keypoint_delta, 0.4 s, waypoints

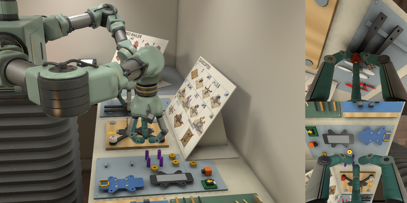R -11 444 806, 0 100 0, -92 0 38, 14, tips 0 -16 133, 13 7 132, -12 7 133. L -100 540 1305, 0 100 0, -92 0 39, 21, tips 0 18 146, 17 -9 146, -16 -9 146. Base. Camera 572, 1 37 93, 100 -2 0

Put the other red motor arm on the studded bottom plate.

R500500500495499501504499498t500500500i500500500m499500500 L495475485511500488489500512t500481490i476514484m524513484 B500500500
